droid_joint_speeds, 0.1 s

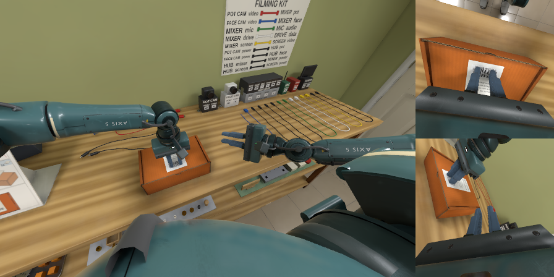R joints 83 94 -116 138 -64 -13 -115, 400 -217 180, 76 61 -22, 41 -19 89, 14. L joints 97 5 -109 87 -82 73 -101, 435 -36 87, 1 1 -100, 0 100 1, 21. Torso joints 476. Base. Head -22 44. Camera 105 -31 507, 67 -27 -70, -38 -93 0

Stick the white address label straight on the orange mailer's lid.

[0.00, 0.00, 0.00, 0.00, 0.01, 0.00, 0.00, 0.87, 0.02, 0.00, 0.02, 0.00, 0.02, 0.02, 0.00, 0.80, -0.001, 0.000, 0.000, 0.00, 0.00, 0.00]
